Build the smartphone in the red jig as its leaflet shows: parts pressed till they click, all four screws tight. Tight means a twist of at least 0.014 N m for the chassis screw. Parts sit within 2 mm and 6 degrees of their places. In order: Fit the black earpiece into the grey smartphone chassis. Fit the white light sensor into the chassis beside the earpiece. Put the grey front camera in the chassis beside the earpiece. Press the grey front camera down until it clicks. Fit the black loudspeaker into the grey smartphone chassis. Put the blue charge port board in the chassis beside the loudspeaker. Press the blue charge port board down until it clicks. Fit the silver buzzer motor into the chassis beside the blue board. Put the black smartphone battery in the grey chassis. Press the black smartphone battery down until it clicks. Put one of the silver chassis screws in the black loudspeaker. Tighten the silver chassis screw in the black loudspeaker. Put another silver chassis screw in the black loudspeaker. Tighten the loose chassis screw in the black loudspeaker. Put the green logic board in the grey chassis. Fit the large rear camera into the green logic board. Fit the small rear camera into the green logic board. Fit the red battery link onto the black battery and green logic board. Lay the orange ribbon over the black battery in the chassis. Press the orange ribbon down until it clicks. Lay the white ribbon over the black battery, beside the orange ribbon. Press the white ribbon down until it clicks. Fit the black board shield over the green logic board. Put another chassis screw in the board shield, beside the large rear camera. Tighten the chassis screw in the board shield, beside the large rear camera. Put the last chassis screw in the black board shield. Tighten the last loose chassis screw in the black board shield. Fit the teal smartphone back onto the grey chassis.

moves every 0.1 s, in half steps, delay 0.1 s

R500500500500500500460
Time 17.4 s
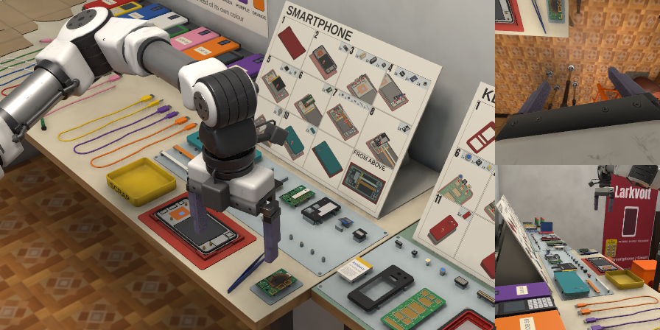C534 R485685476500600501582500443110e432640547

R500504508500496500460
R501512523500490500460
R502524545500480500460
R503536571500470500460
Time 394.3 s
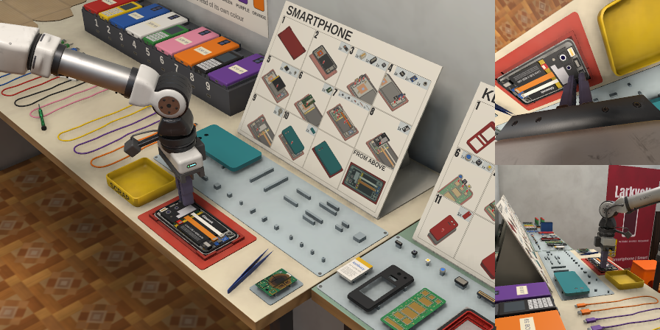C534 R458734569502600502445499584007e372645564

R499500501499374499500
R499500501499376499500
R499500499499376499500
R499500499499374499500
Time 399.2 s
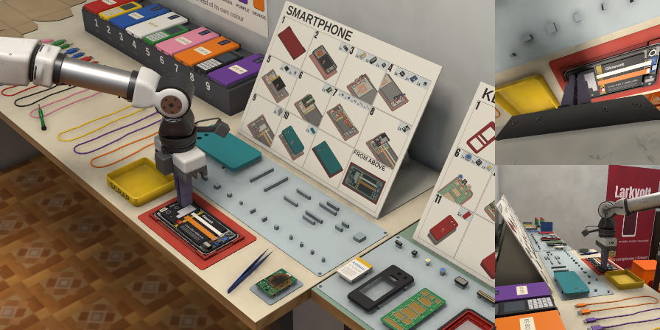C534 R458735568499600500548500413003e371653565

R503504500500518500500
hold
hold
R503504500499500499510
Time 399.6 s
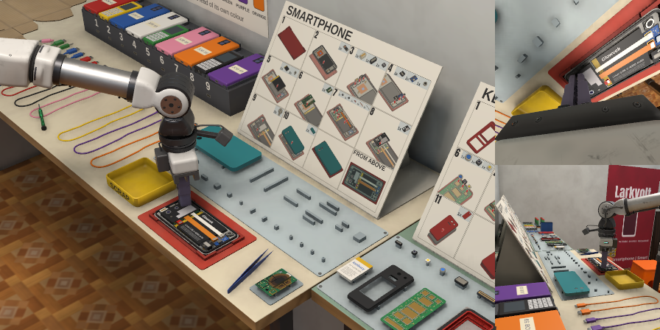C534 R458735568499600500526500403003e371653565

R503502500499500499505
hold
hold
R503502500501494499500
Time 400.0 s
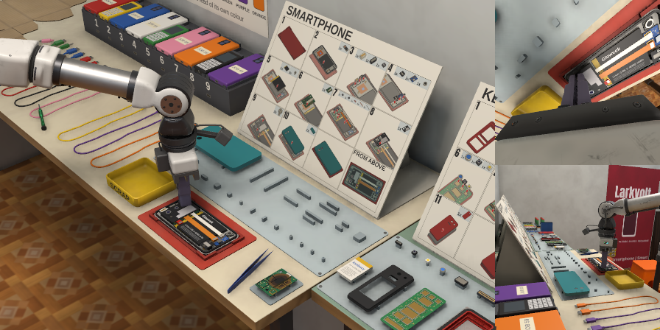C534 R458735568499600499526499403003e371653565

R501502499500452500500
R501502499499408499500
R501500499499380499500
R500498500499374499500
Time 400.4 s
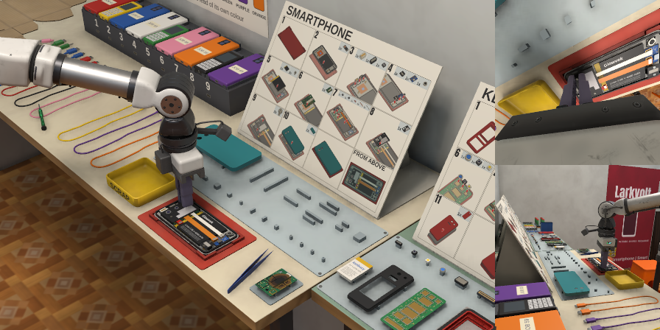C534 R458735568500600499562499422007e371652565

R501498499497374500500
R501498501499374499500
R501500501499374499500
R500500500499374499500
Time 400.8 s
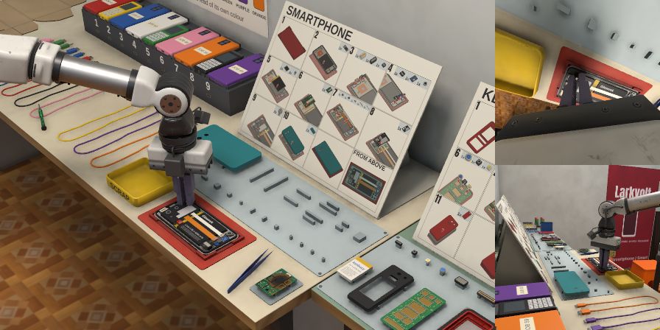C534 R458735568501600499599499487007e371651565

R500500500499374499500
R501500501499374499500
R501500501499374499500
R501500501499374499500
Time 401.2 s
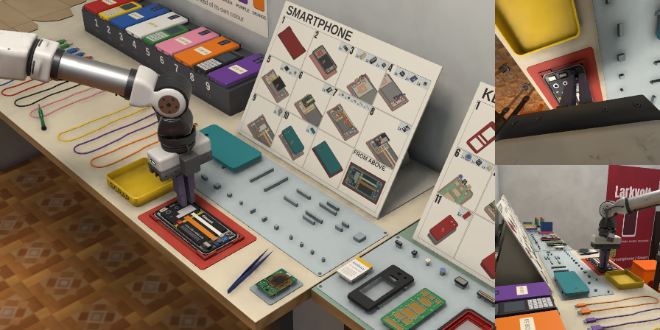C534 R458735568502600500574498567007e371648565

R500500500499374499500
R500500500499374499500
R499500501499374499500
R499498501499376499500
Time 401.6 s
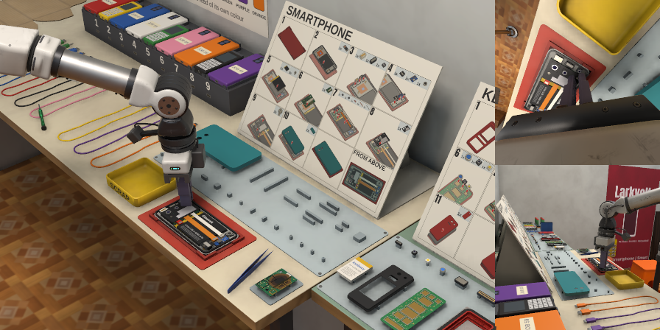C534 R458735568502600501485499599007e373644564

R499500501499376499500e504492498
R500500500499374499500
R500500500499374499500
R500498500499374499500
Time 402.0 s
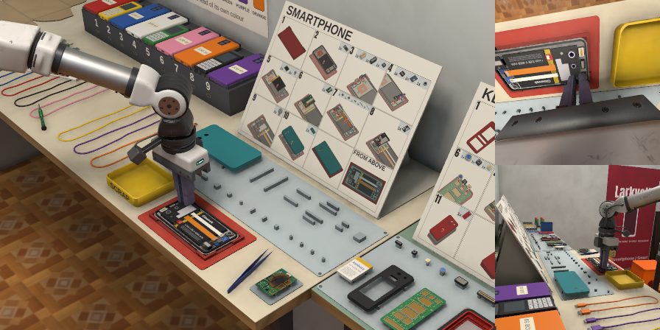C534 R458735569502600502422500562007e373643564

R499500501499374499500
R499500501499374499500
R497500500499374499500
R499500499499374499500
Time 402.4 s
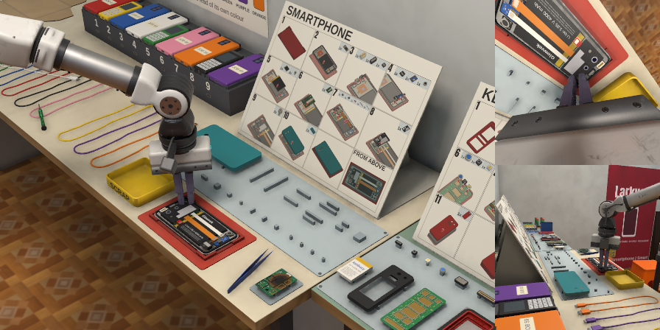C534 R458735569500600502402501480007e375639563

R499502499499374499500
R501506499497382500500
R500504500497422500500
hold
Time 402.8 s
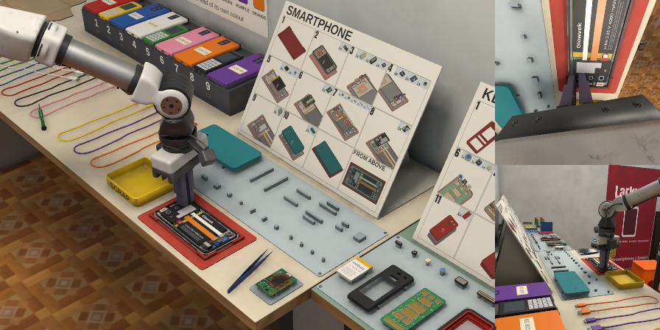C534 R458735568499600501458500409007e378635562

R501502501501494499500
hold
hold
hold
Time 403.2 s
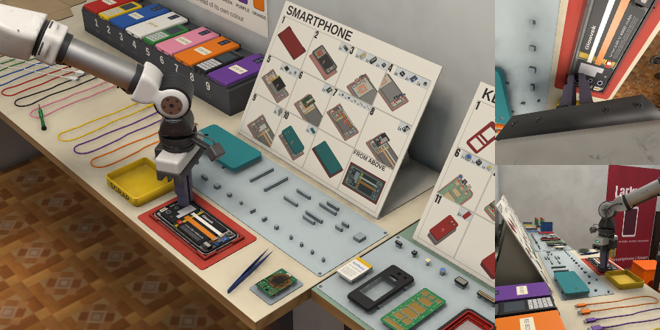C534 R458735568500600501465501407007e378635562

R500502500500502500497
hold
hold
hold
R501502501500500500500
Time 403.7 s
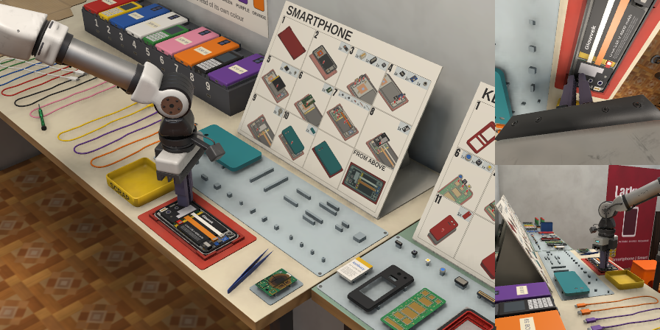C534 R458735568500600501464500407005e378635562

hold
hold
hold
R501502501500526500500
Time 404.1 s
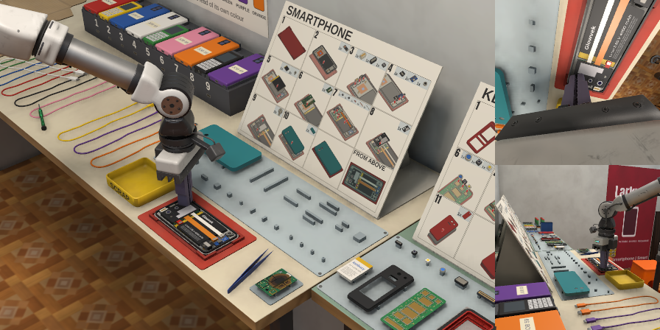C534 R458735568499600500464500407003e378635562

R501502501501572501500
R501502501503610500500
R501502501503626500500
R501504501501628501500
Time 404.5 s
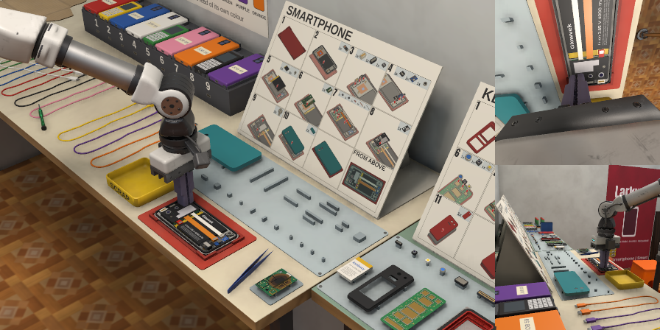C534 R458735568500600501416501445003e376638562

R501504501501628501500
R503504503503628500507
R503504503501628499500
R504504501501628499500
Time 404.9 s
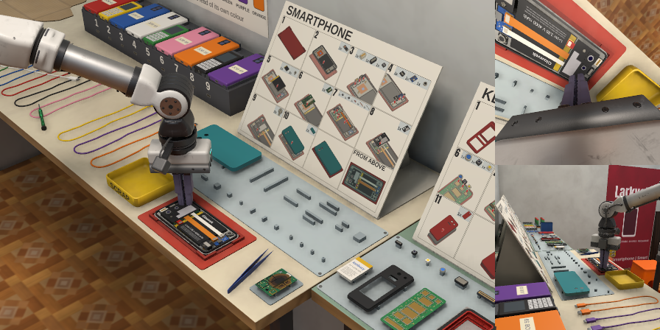C534 R458735568500600502402500518003e375641563

R504504501503628500500
R503504500503628500500
R503504500501628499500
R503504500500628500500
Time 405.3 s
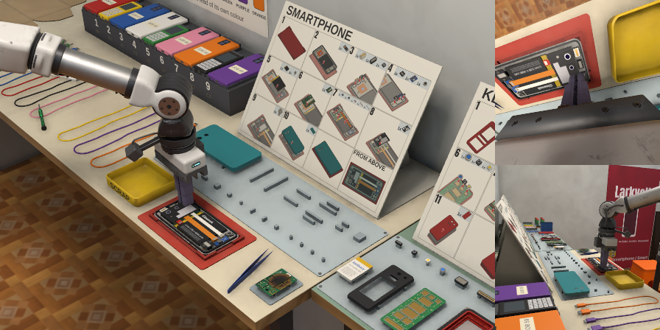C534 R458735568502600502450499587003e373644564

R503504500501628501500
R501504499503628500500
R501504499501628499500
R501504499500628500500
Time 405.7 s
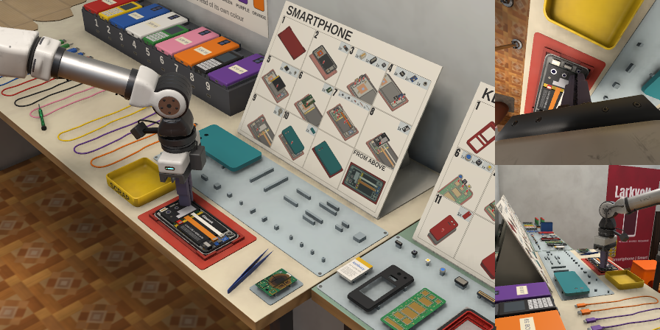C534 R458735568502600501534499594003e372647564

R501504499501628501500
R500504500503628500500
R500504500501628499500
R500504500500628500500
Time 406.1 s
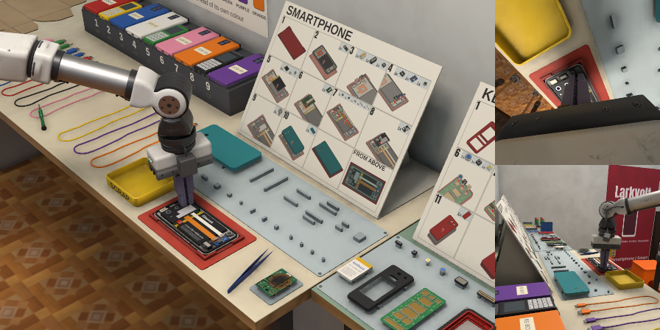C534 R458735568502600499594499535003e371650565

R500504500501628501500
R501504501501628501500
R501504501503628500500
R501504501501628499500
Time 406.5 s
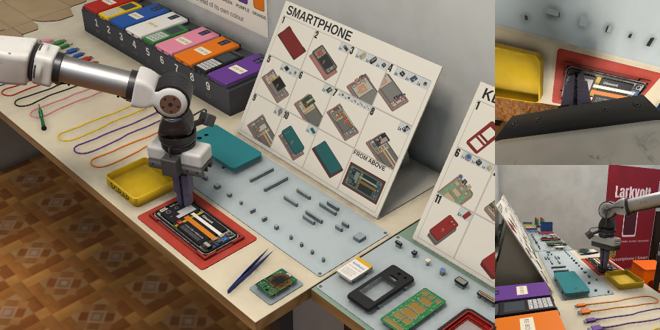C534 R458735568500600499587499450003e371652565

R501504501501628499500
R501504501501602501500
R503504500501556501500
R503504500500520500500
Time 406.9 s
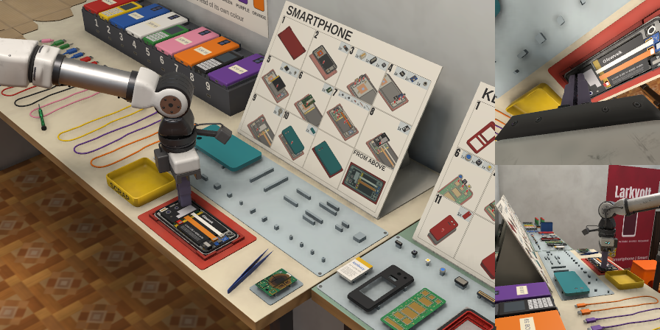C534 R458735568499600500527500404003e371653565

hold
hold
R503504500500500500510
R503502500500500500507
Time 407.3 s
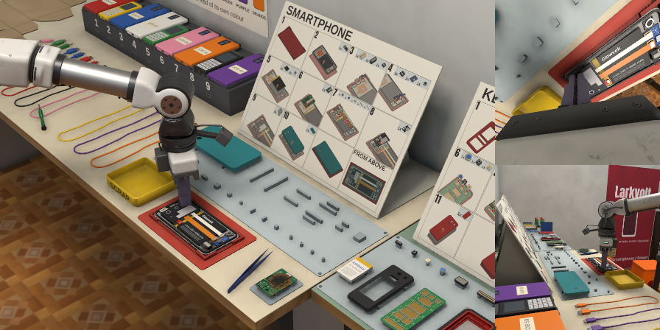C534 R458735568499600500526500403003e371653565

hold
hold
hold
hold
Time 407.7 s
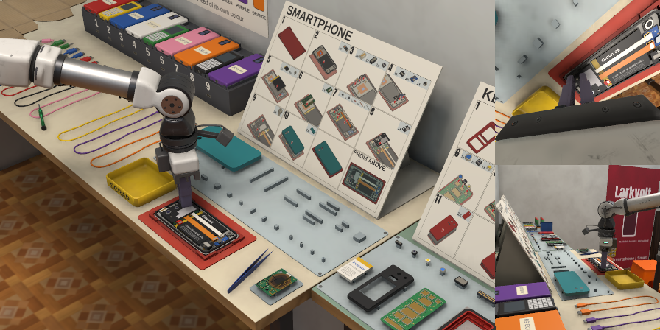C534 R458735568499600500526500403010e371653565

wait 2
R500500500499452499500
R501498499499404499503
R500498500499376499503
R501498499499374499503
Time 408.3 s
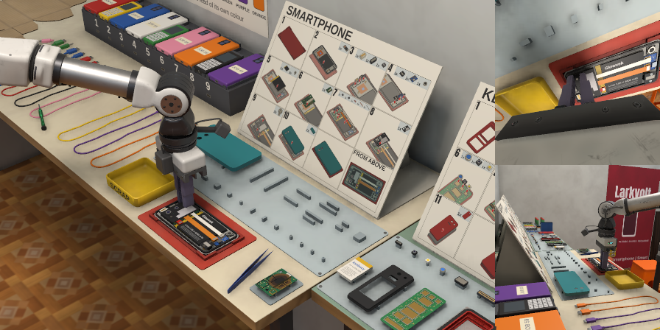C534 R458735568500600499570499429010e371652565

R500500500499374499503
R501500499499374499497
R501500501499374499500
R501500501497374500500
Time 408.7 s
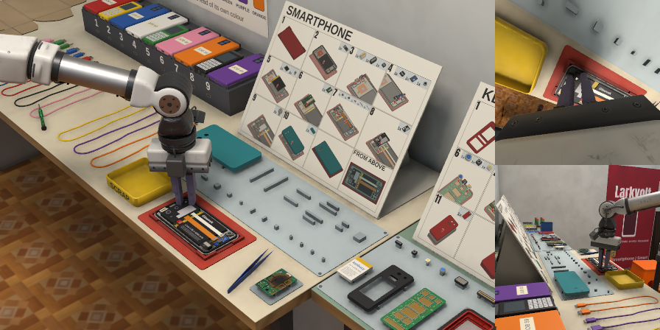C534 R458735568502600499600498497013e371651565

R501500501497374500500
R500500500499374499500
R500500500499374499500
R500498500499374499500
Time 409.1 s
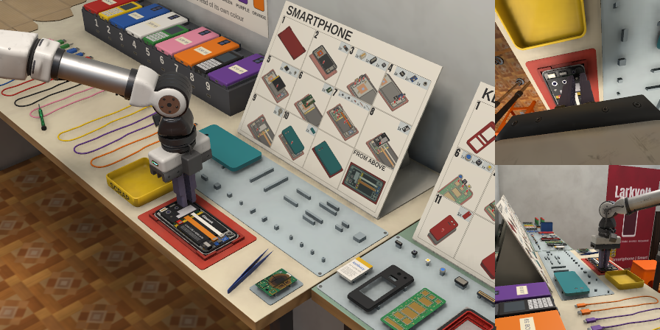C534 R458735568502600500558499582010e371648564

R501500501499374499500
R501500501499374499503
R499500501499374499500
R499500501499374499500
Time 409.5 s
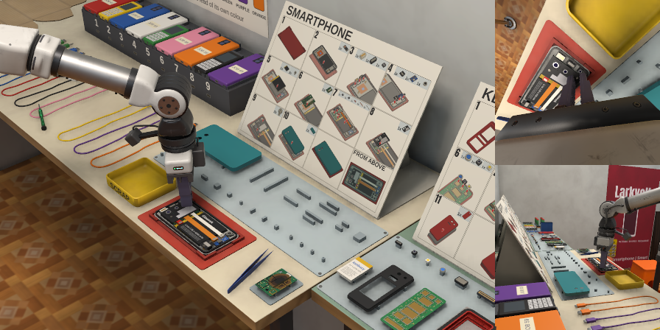C534 R458734568502600501475499597010e372644564

R499500501499374499500
R499500501497374500503
R500498500497376500497
R500500500499376499500
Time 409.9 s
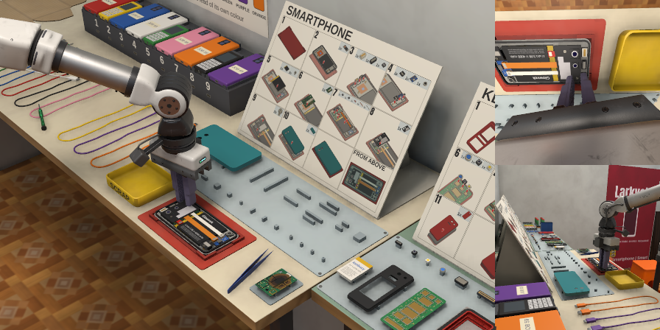C534 R458735569501600502415500553013e374642563

R500500500499374499500
R497500500499374499500
R499500499499374499500
R499500499499374499500e511486497
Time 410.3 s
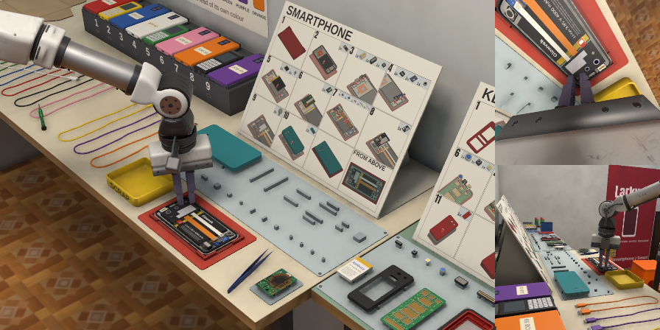C534 R458734569501600502405501469010e376638563

R499502499497374500500
R500504500497382500500
R500504500500422500503
R501502501500468500497
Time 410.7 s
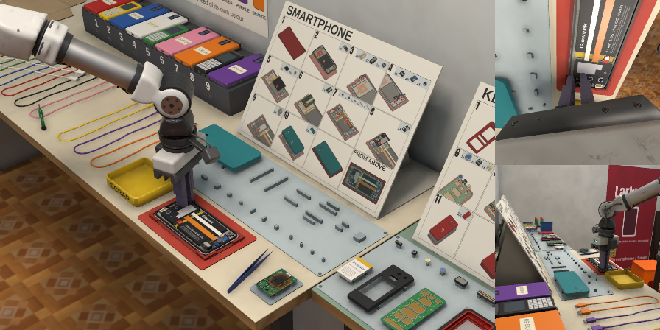C534 R458735568500600500458500409010e378635562

R500502500500494500500
R500502500500500500497
hold
R501502501500500500503
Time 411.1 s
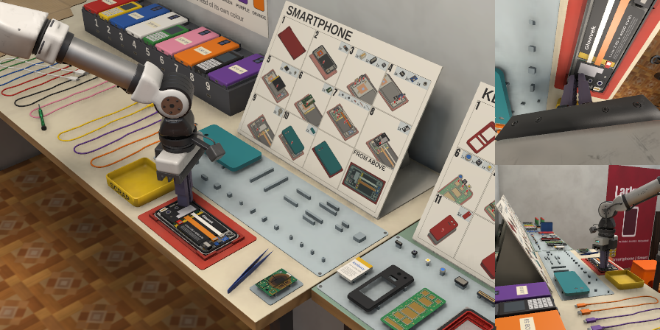C534 R458735568499600501464501407010e379634561

hold
hold
hold
R500502500500502500497
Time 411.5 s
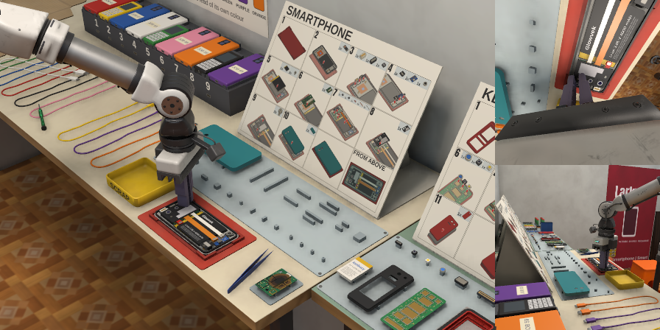C534 R458735568499600501464500407007e379634561

hold
hold
hold
hold
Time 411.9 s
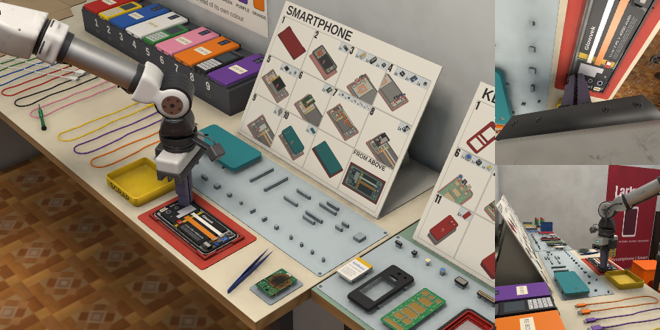C534 R458735568499600500464500407003e379634561

R500502500500526500500
R501502501501572501500
R501502501501610501500
R501502501503624500500
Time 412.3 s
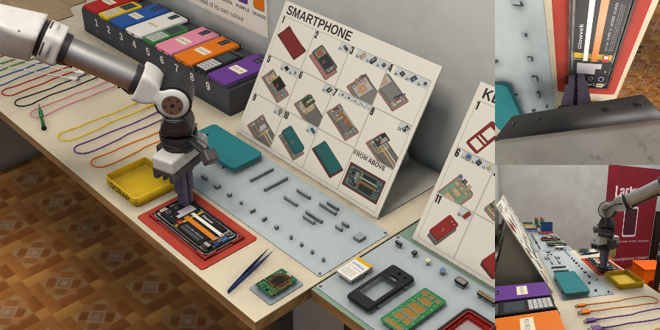C534 R458735568499600501438500422003e378635562

R501504501503626500500
R501504501503628500500
R503504503501628501500
R503504503501628501500
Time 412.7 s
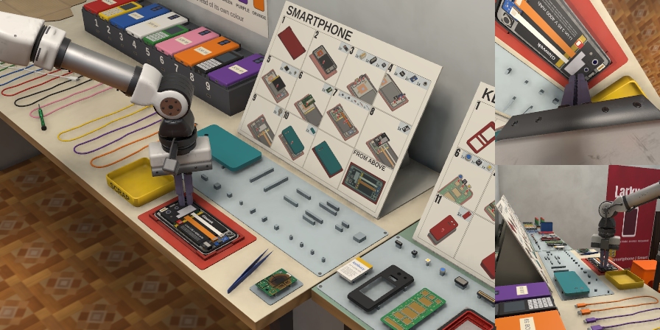C534 R458735568500600502400500496003e376639563

R503504503501628499500
R504504501501628499500
R503504500501628499500
R503504500503628500500
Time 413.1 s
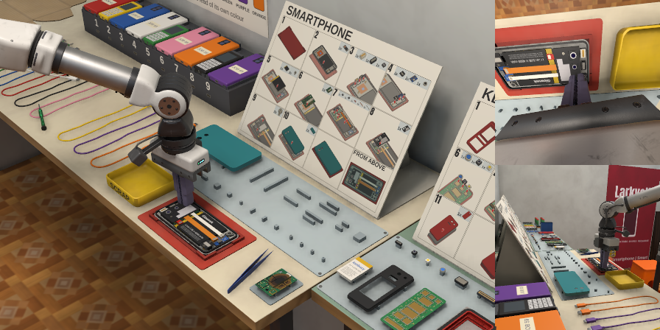C534 R458735568501600501433500574003e374643564

R503504500503628500507
R501504499501628501500
R500504497500628500500
R499504499501628501500
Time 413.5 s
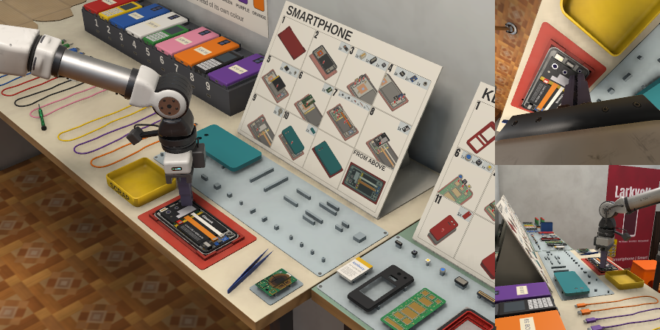C534 R459735568502600501514499599003e372646564

R497504500501628501500
R497504500501626501500
R497504503501626501500
R497504503503628500500
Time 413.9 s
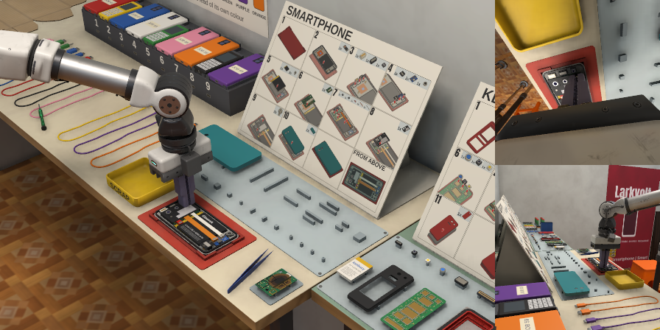C534 R458735567502600499584499554003e371649565

R499504504503628500500
R499504504503628500500
R500504506503626500500
R502504504503626500500
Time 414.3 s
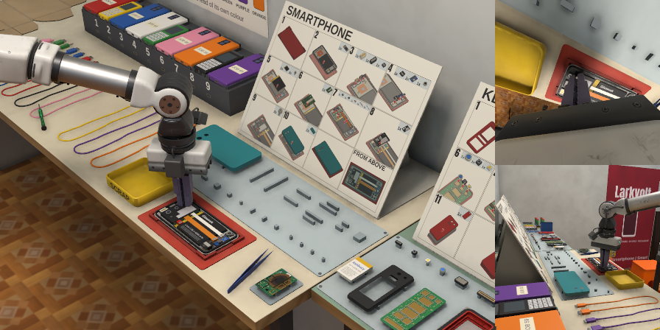C534 R458735567500600498595499470003e371651565

R502504504503628500500
R503504503503628500500
R503504503500602500500
R503504500500556500500
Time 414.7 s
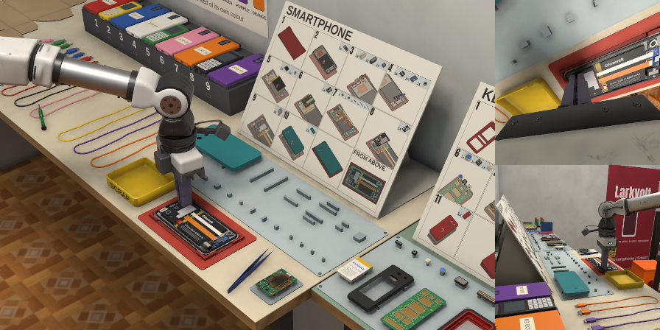C534 R458735568499600500539500408003e371652565

hold
hold
hold
R501504499499500499510
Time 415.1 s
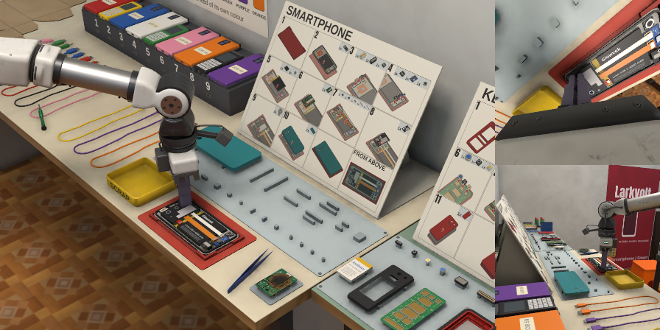C534 R458735568499600500526500403003e371653565

R501502499499500499505
hold
hold
R501502499500474500500
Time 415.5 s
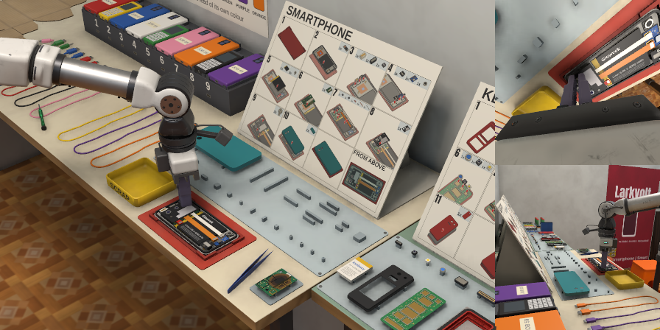C534 R458735568500600500525500403013e371653565

R501502501500428500497
R501500499499392499500
R501498499499378499500
R501498499499376499500
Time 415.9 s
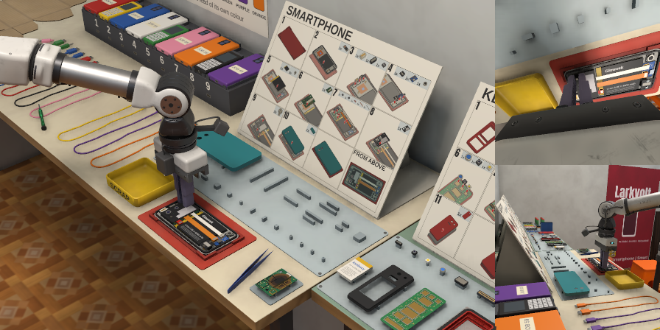C534 R458735568500600499570499429010e371652565

R501498501499376499500
R501500501499378499500
R500500500499378499500
R500500500497376500500
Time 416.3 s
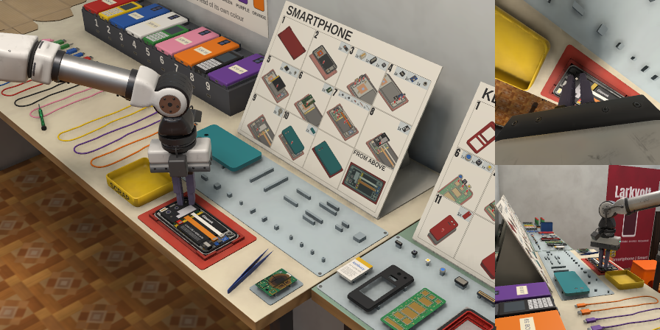C534 R458735568501600499600499505010e371650565

R500500500499376499503
R501500501499376499500
R501500501499376499500
R501498501499376499500
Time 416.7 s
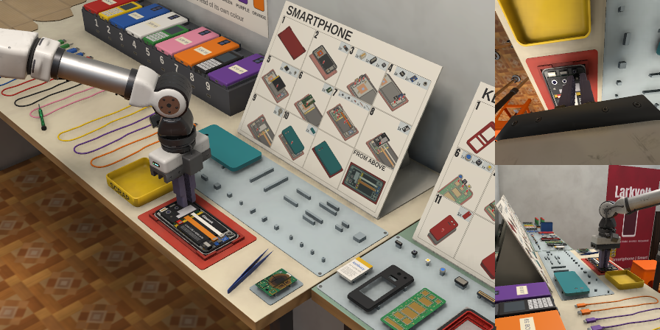C534 R458735568502600500561499579013e371648564

R500500500499378499497
R500500500499378499500
R499500501499376499500
R500500503499376499500
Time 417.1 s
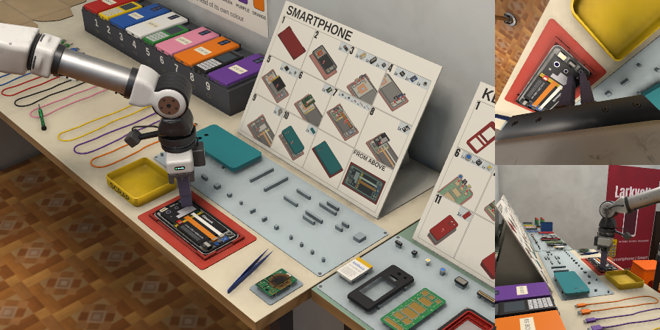C534 R458735568502600501481499598010e372645564

R499504501499376499500
R500504500499402499500
R500504500500448500500
R500504500500484500497
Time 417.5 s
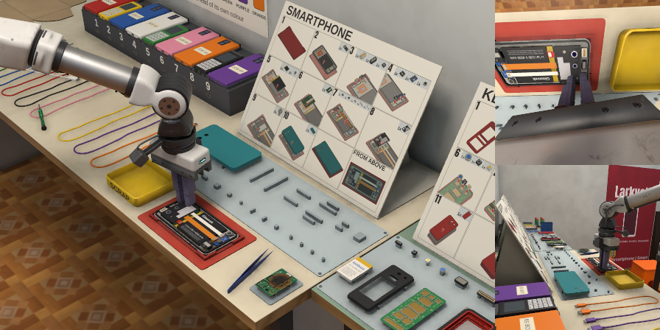C534 R458735569502600502419500559010e374642563

hold
R500504500500502500503
R501504499500502500500
hold
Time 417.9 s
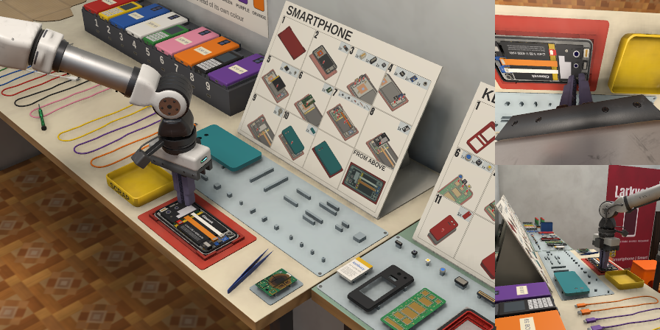C534 R458735569501600502418500557006e374641563

R500504500500500500503
hold
hold
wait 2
R500506500499502499497
